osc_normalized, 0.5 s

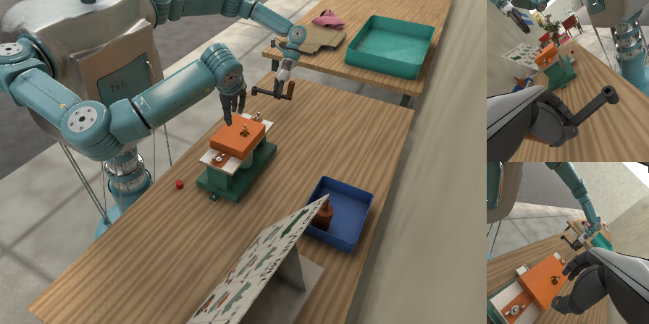R 483 23 268, 0 0 -100, -18 98 0, 44, tips 15 18 125, 24 76 126, 6 76 125. L 424 460 74, -11 -3 -99, -23 97 0, 12, tips 14 -34 123, 19 -60 124, 4 -62 124. Base. Camera 861 -609 797, -35 63 -69, 87 49 1

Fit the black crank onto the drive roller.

[0.000, 0.000, 0.000, 0.000, 0.000, 0.000, 0.09, 0.000, 0.000, 0.000, 0.000, 0.000, 0.000, 0.000, 0.000, 0.000, 0.144, -0.344, 0.344, 0.005, -0.036, -0.067, 1.00, 0.002, 0.001, -0.004, 0.000, 0.000, 0.000, 0.001, -0.006, 0.005, 0.000, 0.000, 0.000]
